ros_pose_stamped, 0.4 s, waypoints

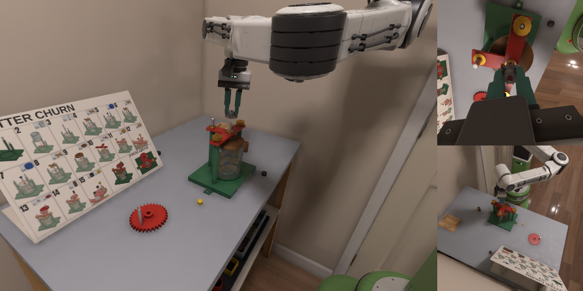R 676 118 250, 0 1 -100, -91 -41 0, 20. Base. Camera 359 724 472, 45 -76 -46, -84 -53 6
pose: {position: {x: 0.6761, y: 0.1183, z: 0.2502}, orientation: {x: -0.839, y: 0.544, z: 0.002, w: 0.002}}
gripper: {position: 0.0205}
base: {forward: 0.0000, left: 0.0000, turn_left: 0.000}

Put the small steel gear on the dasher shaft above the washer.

pose: {position: {x: 0.6734, y: 0.1245, z: 0.2421}, orientation: {x: -0.850, y: 0.527, z: 0.002, w: 0.000}}
gripper: {position: 0.0000}
base: {forward: 0.0000, left: -0.0001, turn_left: 0.000}
